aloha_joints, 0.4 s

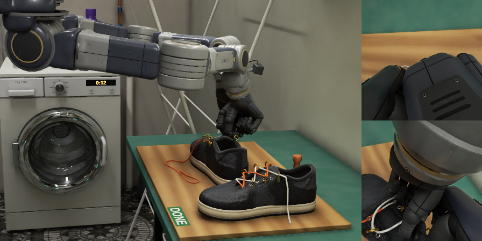R joints 20 85 -93 70 82 -61 25, 573 -26 105, -25 -1 -97, 85 47 -23, 0, tips 17 39 108, 19 51 109, 7 45 63, -10 42 56, -22 42 51. L joints 9 80 -82 58 76 -86 85, 557 -3 101, -42 -41 -81, -67 -46 58, 10, tips 17 -29 107, 17 -65 108, 6 -44 73, -10 -41 62, -22 -40 57. Torso joints 582. Base. Camera 113 -1385 526, 22 94 -25, 98 -22 3
[0.159, 1.392, -1.434, 1.008, 1.326, -1.504, 1.490, 0.10, 0.017, -0.029, 0.107, 0.017, -0.065, 0.108, 0.006, -0.044, 0.073, -0.010, -0.041, 0.062, -0.022, -0.040, 0.057, 0.354, 1.477, -1.626, 1.218, 1.430, -1.060, 0.433, 0.00, 0.017, 0.039, 0.108, 0.019, 0.051, 0.109, 0.007, 0.045, 0.063, -0.010, 0.042, 0.056, -0.022, 0.042, 0.051, 0.582, 0.000, 0.000, 0.000]

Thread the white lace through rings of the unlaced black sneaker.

[0.167, 1.405, -1.418, 1.008, 1.330, -1.507, 1.474, 0.10, 0.017, -0.030, 0.107, 0.018, -0.065, 0.108, 0.006, -0.044, 0.074, -0.010, -0.041, 0.065, -0.022, -0.039, 0.060, 0.339, 1.505, -1.628, 1.212, 1.421, -1.093, 0.451, 0.00, 0.018, 0.048, 0.102, 0.021, 0.042, 0.103, 0.007, 0.045, 0.063, -0.010, 0.043, 0.056, -0.021, 0.041, 0.051, 0.582, 0.000, 0.000, 0.000]
